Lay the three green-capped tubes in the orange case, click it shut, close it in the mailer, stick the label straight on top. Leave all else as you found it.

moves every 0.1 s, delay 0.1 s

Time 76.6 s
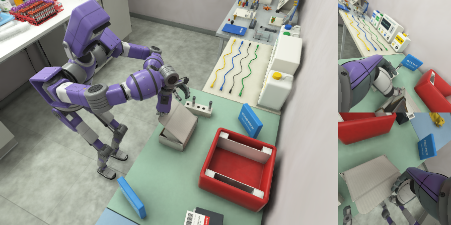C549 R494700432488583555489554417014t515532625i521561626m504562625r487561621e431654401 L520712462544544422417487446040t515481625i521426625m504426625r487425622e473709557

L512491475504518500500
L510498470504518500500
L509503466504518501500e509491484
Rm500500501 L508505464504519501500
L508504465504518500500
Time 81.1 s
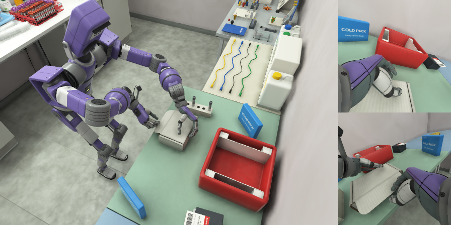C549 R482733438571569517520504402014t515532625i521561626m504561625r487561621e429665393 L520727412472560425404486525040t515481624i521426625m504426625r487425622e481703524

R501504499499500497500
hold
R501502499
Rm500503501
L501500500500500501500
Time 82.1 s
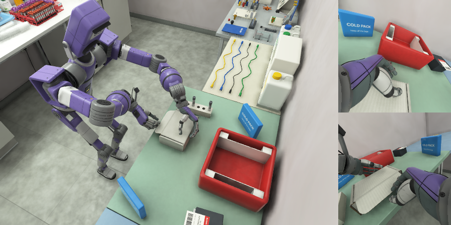C549 R483734438578561513519497402014t515532625i521561626m504562625r487561621e432669396 L521727411471560425405473515040t515481624i521426625m504426625r488424622e482701521

R502504499497501495500 L502499498503494508500
R503503499497501494500i500501500
R503503499497500494500 Lr500503499
R503503498497500494500 L500500500500499500500r499505499
R504503498498501494500
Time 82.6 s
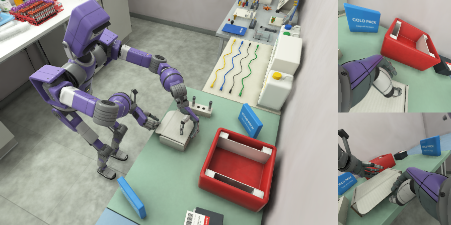C549 R483735437584553509517490402014t515532625i521561625m504561625r487561621e434673399 L522726411472560425407464506040t515481624i521426625m504426625r488422622e482699517

R504503497498501494500 Lr499506499
R504502497498501494500e504504507 L499501500r500507499
R506500497498501494500e504502507 Lr500508499
R507497496500502495500i501502501e502500504 Lr500509499
R508493496503503496500m500504501e500496500
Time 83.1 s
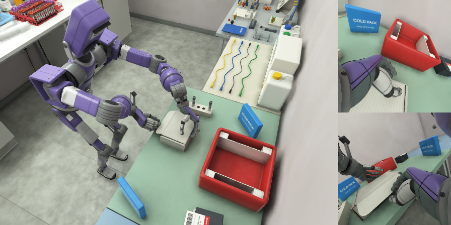C549 R484735437589544507514485402013t515532625i521561625m504559625r487561621e436675402 L522726411472560425407464506040t515481624i521426625m504426625r488421622e482699517

R509487496505503499500i500501500m500506502e497490496 Lr500511498
R510483495507503501500i500499500e493487490 Lr500513498
R510481494508504503500m500508503e491484487 Lr499515497
R512481493509504503500i500499500m500509503e492478491 L496502499r499517497
R513483494509504503500m501510504e494476495 Lr499519496
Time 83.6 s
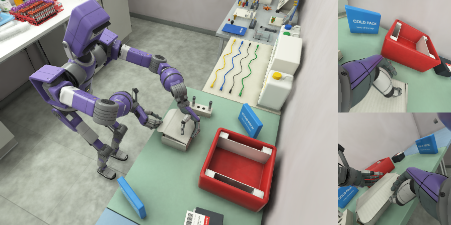C549 R486730435590544506509496400012t515532625i521562626m504557624r487561621e434671399 L523726411473560425407465506040t515481624i521426625m504425625r488418622e482699517

R511487495508504504500m501510503e494482495 Lr500519496
R509492496507504505500
R508496497506504506500i499501500
R507498498507504507500m500504501
R507497498507504507500i500502500m500502501 Lr500507499
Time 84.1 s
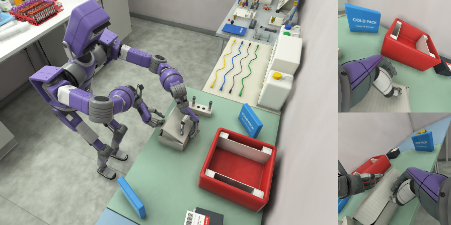C549 R490725434586551506500512401015t515532625i521559625m504565626r487561621e431664397 L522727410472560425407464506040t515481624i521426625m504425625r487430620e482699517

R507498497507504507500i500503501m500501501 Lr500506499
R507499497506504506500i500504501m500499500 Lr500505499
R507499496507505506500i500505502 Lr501504499
R507500496507505505500i501506502m500497499 Lr501504499
R507501496507504504500i501507502m500496499 L499499500500501500500r501504499
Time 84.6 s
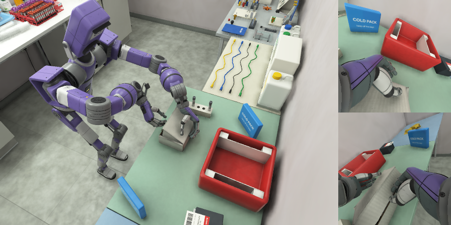C549 R493724433580559507491524403014t515532625i520558624m504565627r487561621e430663394 L522727410472560425407464506040t515481624i521426625m504425625r487428621e482699517

R505503497505502504500i501508502 L498499501500502498500
R503504498503501504500 L497500501499504496500r500504499
R501505499502501505500i501508502 L497501502498505494500
R501505499502501505500i501508502 L497501502498505494500r500504499
R501505499502500505500i501509502 L497501502498505494500
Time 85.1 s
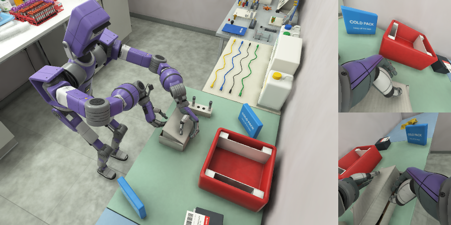C549 R494726433576564509486530406013t515532625i521560625m504562626r487561621e429664393 L521727411472560425405470512040t515481624i521426625m504425625r488426622e482700518

R501504498502500505500 L498501502498505494500
R500503498502500505500 L498501502498505494500
R501501499502500504500 L498501502498504494500r500504498
R501500499 Lt498501500r500503499
Lt497502500
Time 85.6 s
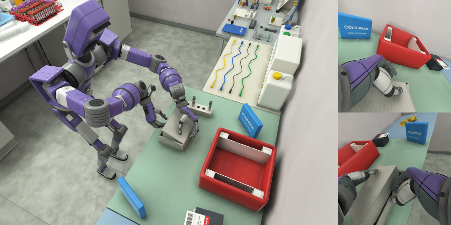C549 R494728433572569512484532407015t515532625i521563626m504561626r487561621e428665393 L520727411472560425404480520039t517479624i521426625m504425625r487427621e481702522

L499502501t496502500
Ri500504501
R500500498 Lt495503500r500502499
R496500500499500501500
R492498502498499501500i500503501 Lt494503500
R491492502496496501500 Lt494504500
R492484499495493500500i500499500 Lt494503500r501501500
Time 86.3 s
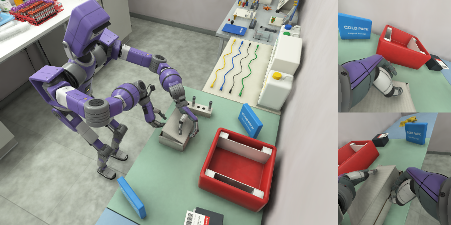C549 R492728434571569511485531406016t515532625i521565627m504561626r487561621e428664393 L520727411472560425404480520040t517480624i521426625m504425625r487427621e481703522

R498470492493491500500i500496499e486475491
R505460486492489500500i500496499e482470491 Lr500499501e501497502
R515467489490487500500i500497499 Lt494502500r499498501
R525483496489486500500 L500502500500501499500
R531493500489486500500 Lr500499500
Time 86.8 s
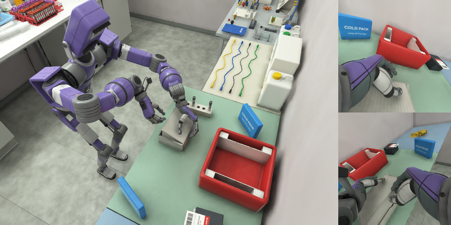C549 R492713430569571514502518402014t515532625i521562626m504561626r487561621e422654389 L520726412472560425404480520041t515481624i521426625m504425625r488426621e482702522

R531495501489486500500 L500503501
R524500502490488500500
R516505503493491500500 L500501501
R506511503497495500500 L502494502t495501500
R500512502 L505484505
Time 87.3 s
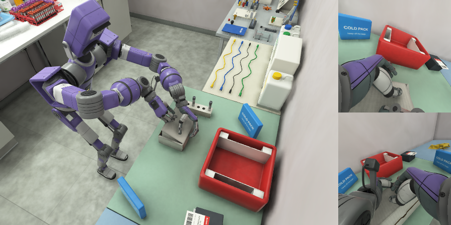C549 R505712431565575516524501403014t515532625i521561625m504561626r487561621e425653393 L520726412472560425404480521041t515481625i521426625m504425625r488425621e482702522

R497509502 L508476513502496498500t499500500
R498504501 L509474521504492496500t503499500
R497508501 L510476528505488494500t504499500
R496514502500500500500 L511479532505486494500
R496517502 L511479534506485494500t502499500e503486520
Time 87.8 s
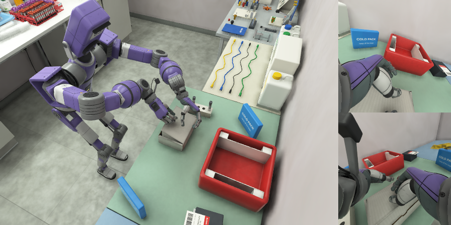C549 R505716431565574517525500403014t515532625i521561625m504561626r488562621e426655393 L524716420482565426402485510041t513482625i521426625m504425625r488425621e483696528

R497517502 L511479534507484493500e503484517
R497516501 L510480533507485493500
R498515501r499500501 L509482530506486494500
R499510500 L508486524505489496500
R500502500 L506490516503492497500
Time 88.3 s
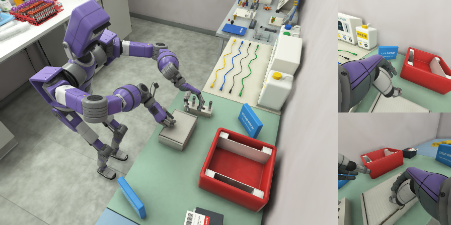C549 R504724432565574517525500403014t515532625i521561625m504561626r488562621e428660393 L531707435507572431401496485041t515481625i521426625m504425625r488425621e485690536

R500489500e498491501 L503495508
R500478500e495482501 L501499502501499499500
R500471500e493482499
R500476500r501500499e494487499
R501485500
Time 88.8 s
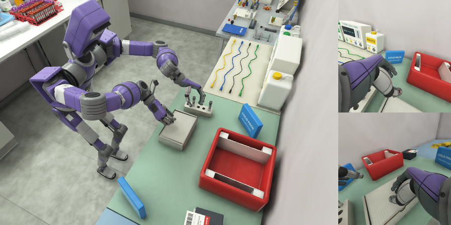C549 R503718432565574517525500403014t515532625i521561625m504561626r487562622e426655393 L533703441517574435403500475041t515481625i521426625m504425625r488425621e485689538

hold
hold
R500500499
B501499500
B508495499
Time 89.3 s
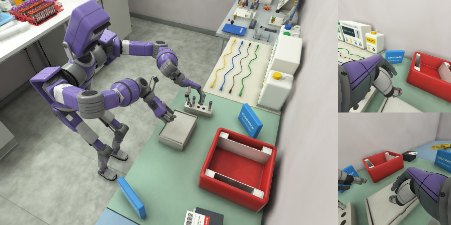C549 R504714432565574517525500403014t515532625i521561625m504561626r488562621e425653393 L533703441517574435403500475041t515481625i521426625m504425625r488425621e485689538

R500500500 B521489498
B535481497
L503503497 B546475496
B549473495
B546475495
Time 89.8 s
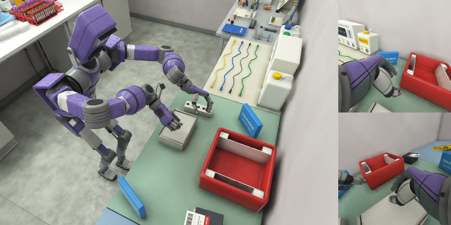C549 R511714420565574516524500403014t515532625i521561625m504561626r488562621e433653381 L541703429516574435403500476041t515481625i521426625m504425625r488425621e493689525

B536480496
B522488498
hold
hold
hold
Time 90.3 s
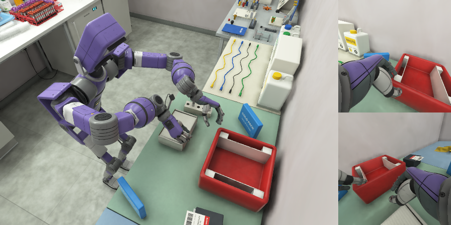C549 R522714403565574516523500403014t515532625i521561625m504561626r488562621e443653366 L551704412516575435403500477041t515481625i521426625m504425625r488425621e505689509

hold
hold
hold
hold
hold
